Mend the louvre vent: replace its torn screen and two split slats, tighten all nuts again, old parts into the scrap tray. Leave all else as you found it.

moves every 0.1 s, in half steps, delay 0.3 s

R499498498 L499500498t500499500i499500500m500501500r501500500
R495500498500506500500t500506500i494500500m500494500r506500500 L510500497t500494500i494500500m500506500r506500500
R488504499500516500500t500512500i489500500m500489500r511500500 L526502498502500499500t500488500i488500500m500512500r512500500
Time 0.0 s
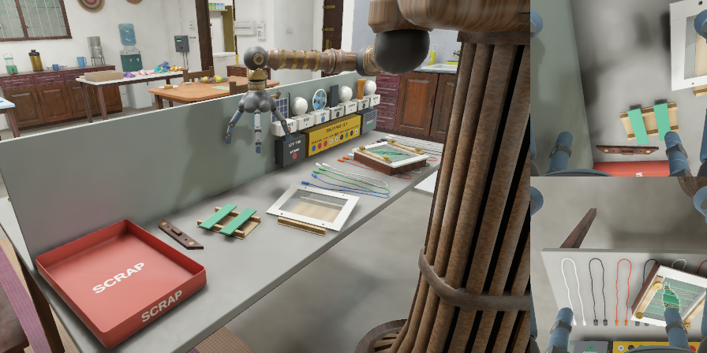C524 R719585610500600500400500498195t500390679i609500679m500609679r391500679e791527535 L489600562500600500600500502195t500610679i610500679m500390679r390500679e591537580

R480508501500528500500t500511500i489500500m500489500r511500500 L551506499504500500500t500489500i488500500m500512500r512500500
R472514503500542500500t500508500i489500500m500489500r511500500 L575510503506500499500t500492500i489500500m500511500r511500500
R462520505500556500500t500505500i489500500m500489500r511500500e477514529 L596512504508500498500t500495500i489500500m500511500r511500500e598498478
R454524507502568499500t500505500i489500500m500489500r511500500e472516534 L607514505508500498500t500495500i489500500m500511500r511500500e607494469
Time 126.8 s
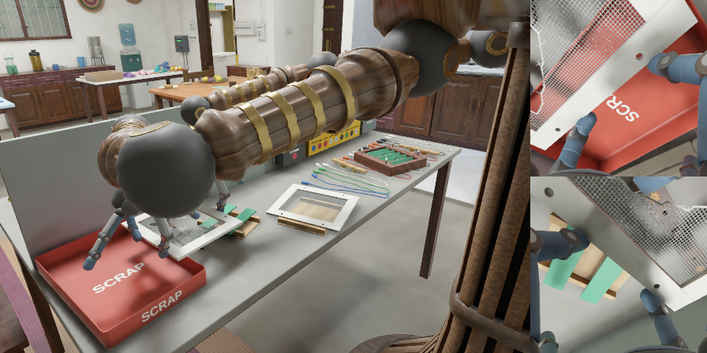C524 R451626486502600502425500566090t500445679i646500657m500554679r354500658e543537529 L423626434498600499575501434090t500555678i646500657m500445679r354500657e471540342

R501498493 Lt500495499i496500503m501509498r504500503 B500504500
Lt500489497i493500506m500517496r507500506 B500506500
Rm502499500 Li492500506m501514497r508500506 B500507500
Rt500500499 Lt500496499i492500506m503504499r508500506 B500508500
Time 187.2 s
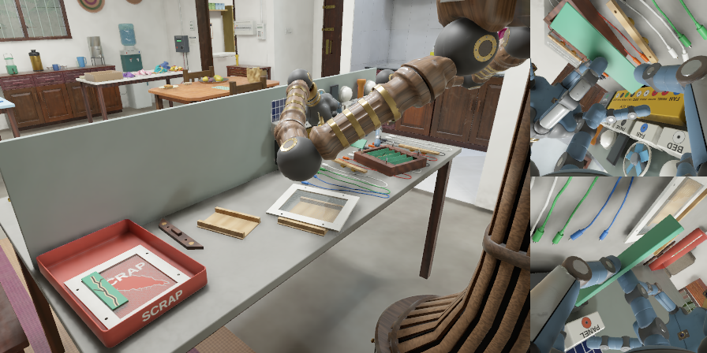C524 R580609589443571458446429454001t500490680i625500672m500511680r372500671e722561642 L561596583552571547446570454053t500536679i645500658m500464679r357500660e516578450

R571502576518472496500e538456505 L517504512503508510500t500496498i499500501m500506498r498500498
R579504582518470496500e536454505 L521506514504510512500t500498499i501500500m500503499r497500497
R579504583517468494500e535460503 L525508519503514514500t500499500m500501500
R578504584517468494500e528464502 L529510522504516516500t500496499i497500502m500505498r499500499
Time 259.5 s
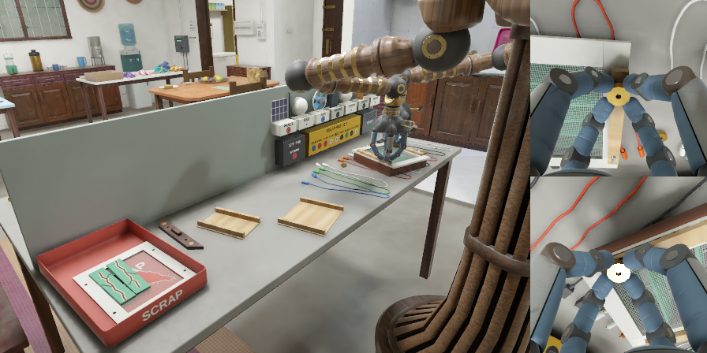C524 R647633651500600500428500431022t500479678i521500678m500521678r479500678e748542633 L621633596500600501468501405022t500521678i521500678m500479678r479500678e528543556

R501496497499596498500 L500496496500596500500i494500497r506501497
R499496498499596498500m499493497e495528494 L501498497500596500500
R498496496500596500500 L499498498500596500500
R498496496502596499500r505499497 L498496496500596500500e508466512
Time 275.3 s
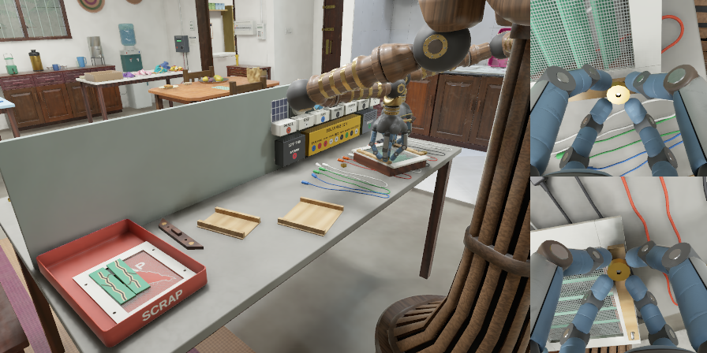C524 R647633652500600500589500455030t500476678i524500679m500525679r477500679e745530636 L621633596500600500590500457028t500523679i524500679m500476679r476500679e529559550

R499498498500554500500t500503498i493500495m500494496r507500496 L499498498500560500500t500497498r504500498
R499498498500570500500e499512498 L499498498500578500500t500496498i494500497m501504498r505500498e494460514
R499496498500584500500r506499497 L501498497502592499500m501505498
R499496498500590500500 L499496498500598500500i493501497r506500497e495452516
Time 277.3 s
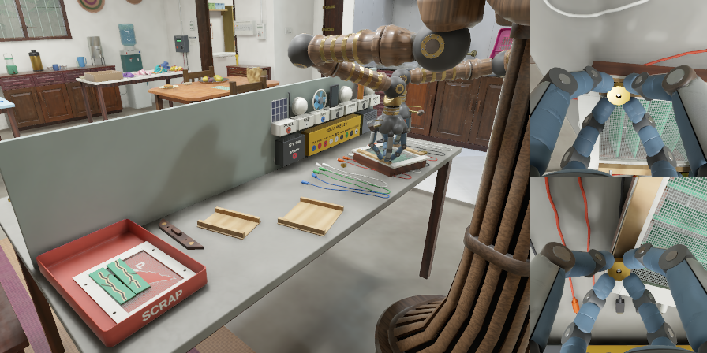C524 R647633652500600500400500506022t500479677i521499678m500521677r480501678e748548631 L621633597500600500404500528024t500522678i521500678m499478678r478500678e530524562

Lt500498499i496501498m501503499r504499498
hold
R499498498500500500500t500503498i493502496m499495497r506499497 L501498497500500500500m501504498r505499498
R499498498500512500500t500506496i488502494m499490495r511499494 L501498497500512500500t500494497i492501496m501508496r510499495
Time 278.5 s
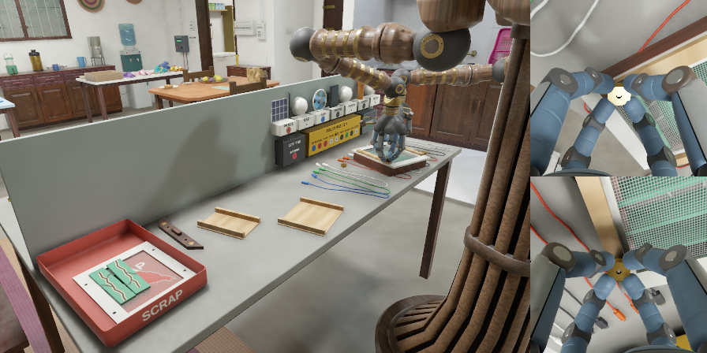C524 R647633652500600500419500559020t500480677i520500678m500520677r480501677e748554629 L621634596500600499434501575021t500521677i520500677m499480677r479501678e532520564

R498500496500542500500 L499498498500540500500t500493496
R499500498500542500500e494512496 L501500497500540500500t500495498i493502497m501507497r509497496e508488507
R499500498502542499500 L501500497500538500500
R498500496502542499500 L498498496500538500500
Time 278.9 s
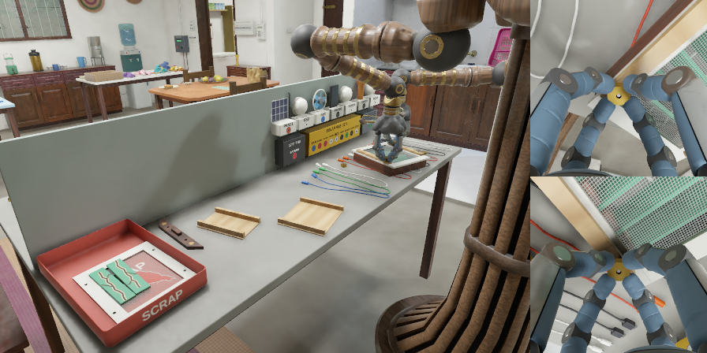C524 R647633652500600499442500581020t500480677i520499678m500520677r480501677e748557628 L621634597500600500460500592021t500520677i520500677m499480677r479501678e533517564

R498500496500542500500 L498500496500540500500t500494497i491502495m502507496r509498495
R499500498500542500500i487504493m498489494r513498493 L499500498500540500500t500493496i490503494m502509495r511498494
R499500498500542500500e494514496 L499498498500540500500t500492495i488503493m502510494r512498493e507488505
R499500498500542500500 L499498498500540500500t500495497i493503496m502506497r508497496
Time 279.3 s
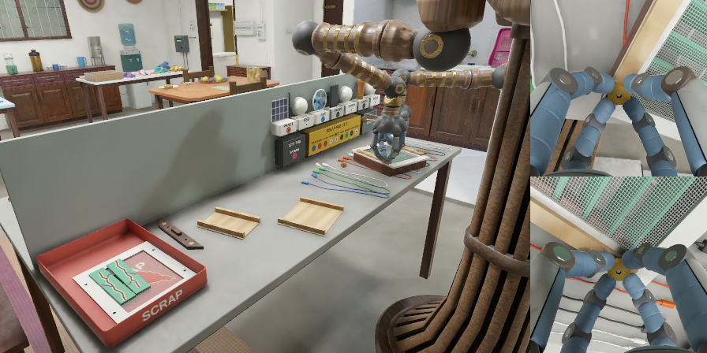C524 R647633652500600500471500596020t500480677i520499678m501520677r481501677e748560627 L621634597500600500489500599021t500521678i520500678m499480677r480501678e534515565

R499500498500542500500 L501498497500540500500i493503497m503506497
R499500498500542500500 L501498497500540500500
R499500498500542500500 L498498496500540500500
R498500496502544499500i487506493m496489495r512496494e493516495 L498498496500540500500t500494497i490503495m503508496r509497495e504490503
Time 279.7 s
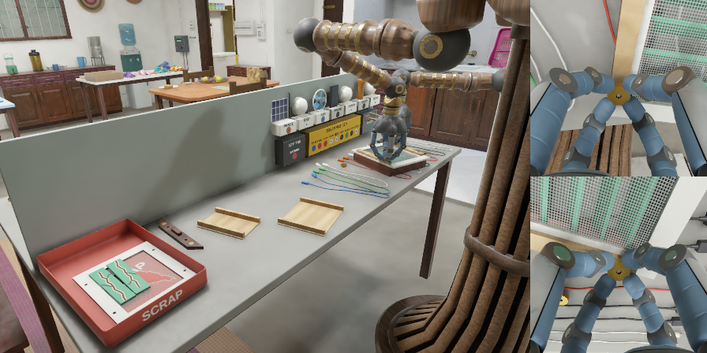C524 R647633652500600499502501600020t500480677i520499678m501520677r481501677e748564625 L621634597500600499519501598021t500520677i520500677m499480677r480501677e535513566

R499500498502544499500 L499500498500540500500i491504496m503507497r508497496
R499500498500542500500i487507493m494489494r512494494 L501498497500540500500t500493497i490503495m502508496r510497495
R499500498500542500500 L501498497502540499500t500492496i488504494m502510495r512497494e506490504
R499500498500544500500 L498500496502540499500i487504493
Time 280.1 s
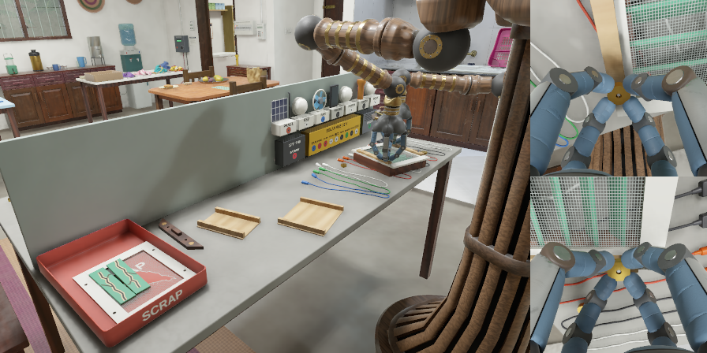C524 R647633652500600500534500594021t500480677i520498678m502520677r481503677e747568624 L621634597499600499548501588021t500521677i520500678m500480677r480501677e536511567

R499500498500544500500e492516493 L498498496500540500500m503511495
R499500498500544500500i487508493m493489494r513493493 L501498497500540500500m504511494r512495493
R499500498502544499500 L501500497500542500500
R498500496502542499500t501509495i488510493m491490494r514489492 L501498497500540500500
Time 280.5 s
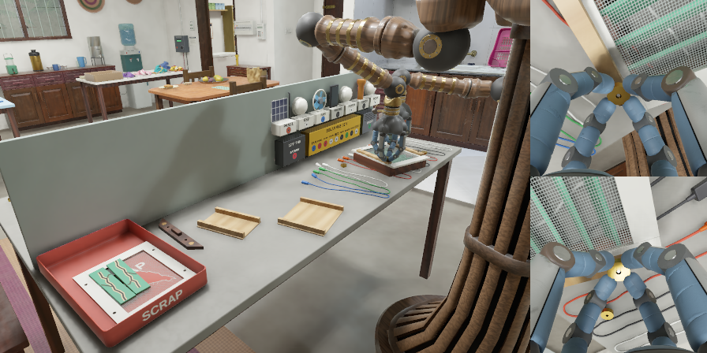C524 R647634652499600499561501579021t500479677i520498678m502520677r480503677e746572621 L621634597500600500572500570020t500520677i520500678m498480677r480502677e538508568

R497500495500538500500t501510495i492501496m491491495e490516494 L501498497500536500500i487506493m505510495
R497500495500526500500 L501498497499524498500
Ri491499495m500493496r513486493 Lt499492495i487509493m507511494r512493494
hold
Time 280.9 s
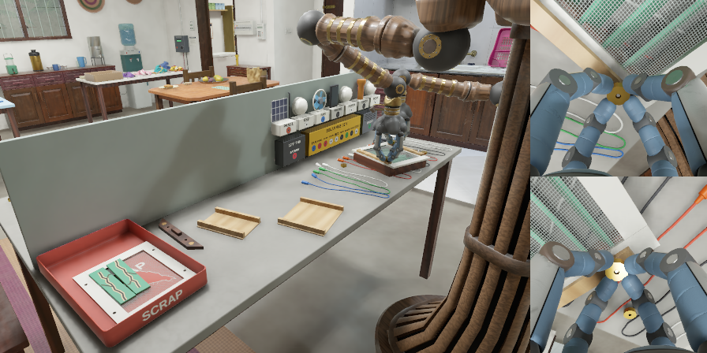C524 R647634652500600500583500556021t500478677i518505677m497518676r480505677e745576619 L621634597499600500589501546021t500520677i520498678m498480677r480502677e538507568

Rt501511494i490500495m502494497 L499498498500502500500i486510492m508511494r511492494
hold
Rt500508496i491498496r511499495 Lt499493496i488508493m504509495r510496495
Rt500503499i496499499m500497499r505500498 Lt500497499i495504498m503504498r504497498
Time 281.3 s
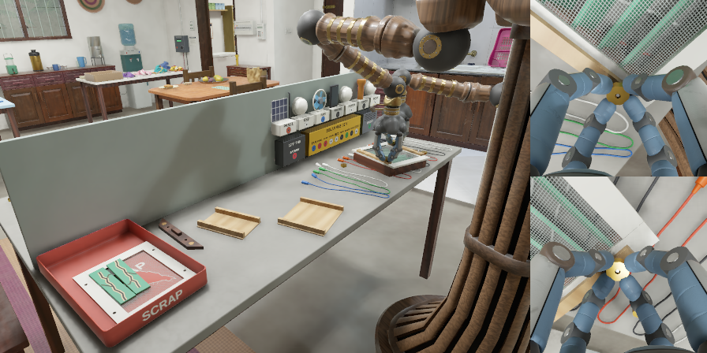C524 R647634652500600500587500549020t500479677i519504677m496519676r480497677e745578619 L621634597500600500592500540021t500520677i521498678m498480677r481502677e538507568

Rt500499500i501500500m499500500r500501500 Lt500501500i500499500m500499500r499500500
Rt500499500m500501500r499500500 Li501500500
Rt500498500i502500500m500502500r498500500 Lt500502500i502500500m500498500r499499500
R499484498t500498500i502500500m500502500r498500500 L498486496t500502500i502501500m501498500r498499500
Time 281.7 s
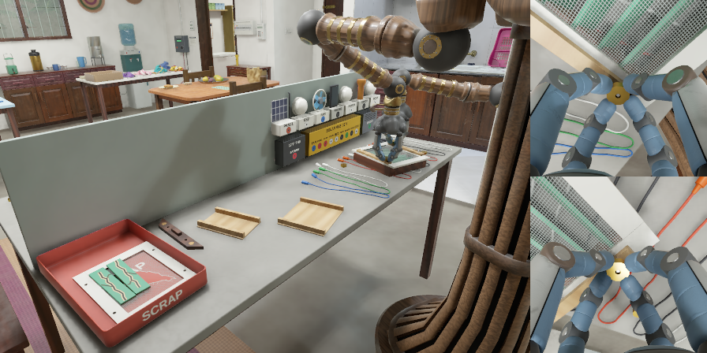C524 R647633652500600500587500549021t500479677i520504678m497520676r480495678e745578619 L621634597500600500592500540022t500521678i521497678m497479677r480502677e539507568

R501466497t500499499i501500499m500500499r500500499 L496468497t500504500i505501500m501495500r495499500e500476496
R514462497500480500500t500499500i501500500m500501500r499500500e517462516 L485464505500480500500t500505500i506502500m502494500r493499500e489474487
R532472497500454500500t500498501i504498501m502503501r497502501e541436524 L469472513500456500500t500505501m502495501r494499501e479486479
R549482500500432500500t500497501m502504502r496503501e557436516 L451484522500434500500i504502501m501496501r496499501e468496471
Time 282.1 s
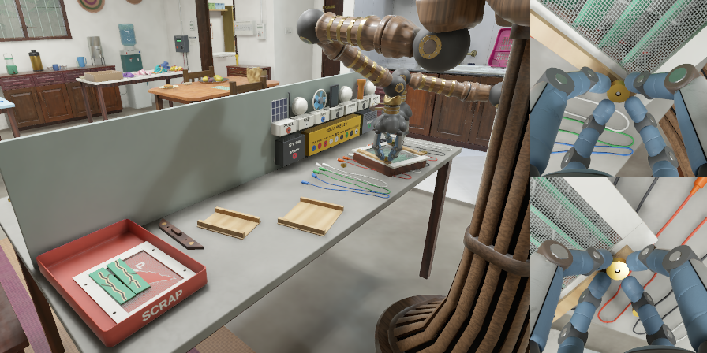C524 R647632652500600500587500549026t500476677i522504677m496522677r477496678e745577619 L621632597500600499592500539027t500524678i524497678m497477677r478502678e538506568

R561486501500416500500t500497501i504497501m502504502r496503501e562448503 L441488529500418500500t500502501m501498501e464500469
R567488500500410500500m502503502e562456494 L436490532500412500500r498499501e464502469
R567490500500412500500i502499501e560458490 L435492530500412500500e470502470
R564490499499412498500m501502500r499501500e555458490 L435492530501412502500e473502473
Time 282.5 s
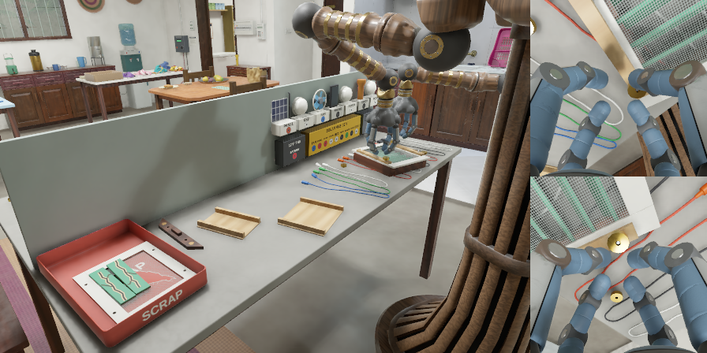C524 R655626652500600500562500579031t500474678i525502678m498525677r475498678e753567622 L613626601500600499571500571038t500529678i529499678m499471678r471501678e534501564

R564488499499412498500m500501500e553458489 L436490532501412502500e474502475
R563488500499412498500m500501500e551458486 L437490531500412500500e479502475
R558492500499410498500e545460487 L441494529502414499500m500499500e483500479
R551498499499410498500e537464488 L444496526501414502500e486502485
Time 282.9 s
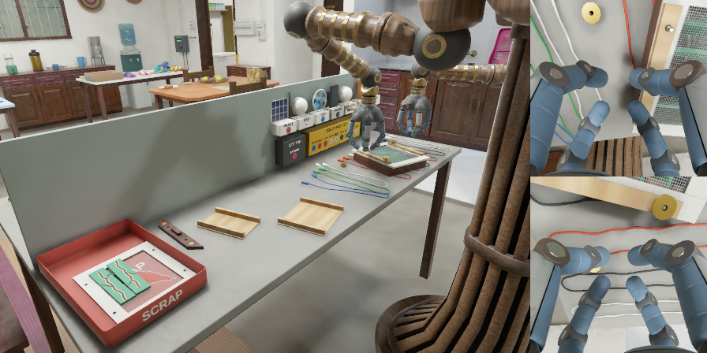C524 R669624652500600501499499600035t500473678i527501679m500527679r473499679e767557620 L599625608500600499511501599040t500530679i530500679m500470678r470500679e527501557

R542508499500412500500e529470490 L451506522501412502500e491510491
R530528498500412500500e517482494 L462526519501412502500e496522500
R521546498499412498500e506500495 L472544512500414500500e500532504
R513550498499418498500e498516496 L485552505500420500500e504536512
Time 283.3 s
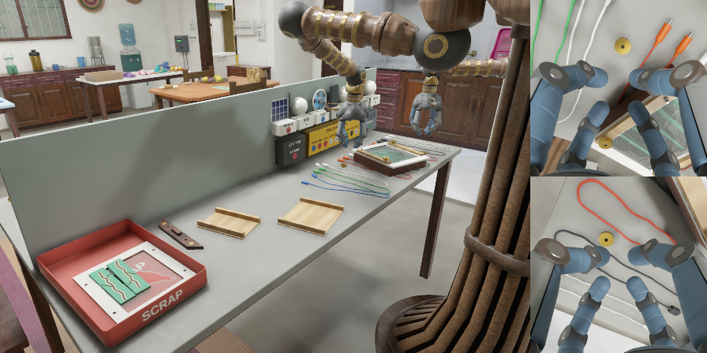C524 R682624652500600500436500577035t500473678i528501679m500528679r472500679e778548616 L586624615500600500447501585040t500530679i530500679m500470679r470500679e522500552

R504548498500428500500 L496552500501430502500e507536514
R501536497500448500500 L501540497501448502500e505530511
R499522498502466499500 L501524497503466501500e504524507
R498510496502482499500 L500512496502484499500e502514504
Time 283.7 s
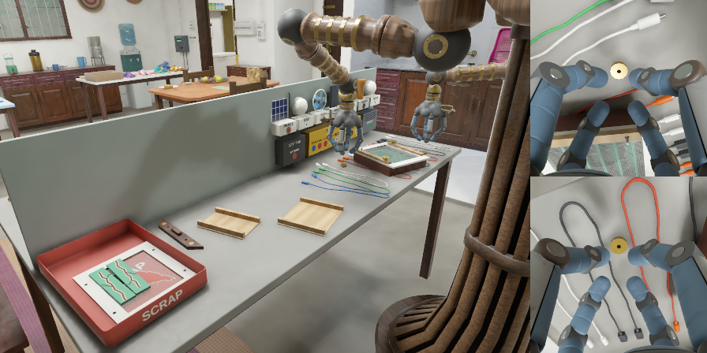C524 R686634652500600500403500524035t500473678i528501679m500528679r472500679e782547614 L582633618500600499407501538041t500530679i530500679m500470679r470500679e522506552

L500504496500496500500e501506502
hold
hold
R501512497 L499512498
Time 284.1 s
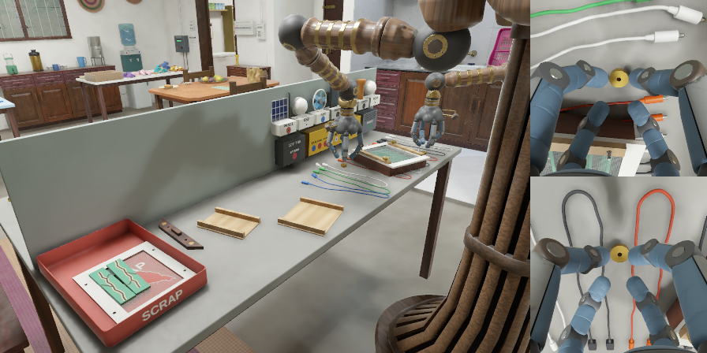C524 R686639652500600500400500502035t500473678i528501679m500528679r472500679e781548615 L582639618500600500401500516041t500530679i530500679m500470679r470500679e522510554

R500526496 L501528497
R498532496 L502534499
R498532496 L500530500
R498528496 L499528498
